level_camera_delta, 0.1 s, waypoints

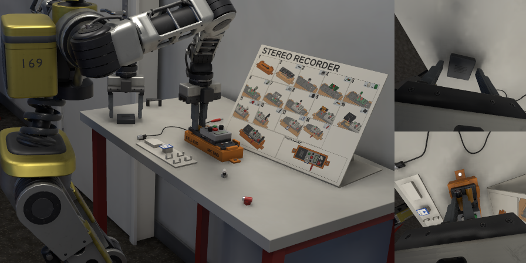R 28 558 1660, 0 100 0, 84 0 55, 13. L -197 591 1833, 0 100 -7, 99 1 12, 76. Base. Camera 615, 1 33 94, 100 -4 0

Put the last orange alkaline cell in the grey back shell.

R500500500501499500494 L500506500500499500500 B500500500
